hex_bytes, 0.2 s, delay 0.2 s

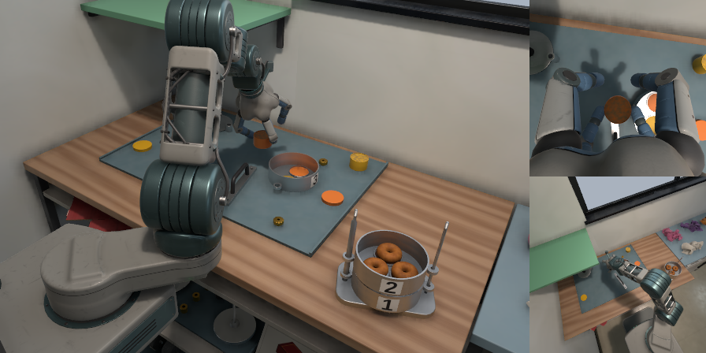R 15 551 1089, 23 85 47, 38 37 -85, 70, tips 0 -43 157, 42 0 156, 0 46 157, -46 0 157. Base. Camera 667, 1 55 84, 100 -2 0

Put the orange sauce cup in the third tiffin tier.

98B94C8427A481A89194C800800800800800800800800800800800800800800800
